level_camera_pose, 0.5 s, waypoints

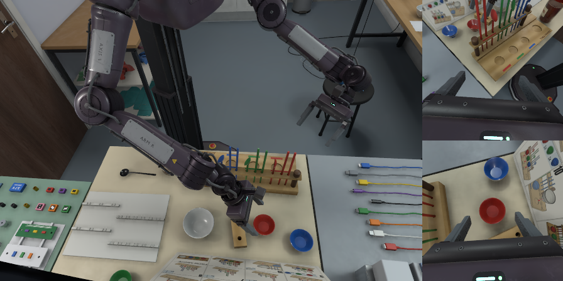R 74 757 313, 48 86 -15, -29 -1 -96, 90. L 291 674 567, -57 71 -41, -58 0 81, 110. Base. Camera 831, -7 77 63, 100 9 0
R519689328548586485471499404090 L573668392443571459442500581110 B500500500

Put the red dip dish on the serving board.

R525701326 L573669392
